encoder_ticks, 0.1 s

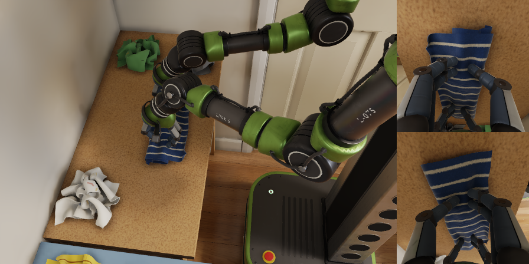R joints -13 0 87 -12 -48 -161, 518 -135 789, 0 0 -100, -100 1 0, 15, tips 0 -15 145, 12 17 147, -12 17 146. L joints -31 8 77 -25 -52 -140, 519 5 788, 0 1 -100, 100 0 0, 18, tips 0 18 145, 12 -18 147, -12 -17 147. Torso joints 704. Base. Camera 311 586 1697, 10 -56 -82, -99 -14 -3
1897,2047,3033,1913,1504,212,15,0,-15,145,12,17,147,-12,17,146,1700,2139,2922,1765,1458,457,18,0,18,145,12,-18,147,-12,-17,147,704,0,0,2048

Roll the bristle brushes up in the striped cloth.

1902,2074,3001,1916,1510,206,19,0,-19,146,12,17,147,-12,16,146,1712,2163,2890,1770,1470,447,19,0,19,145,12,-17,147,-12,-18,147,704,0,0,2048
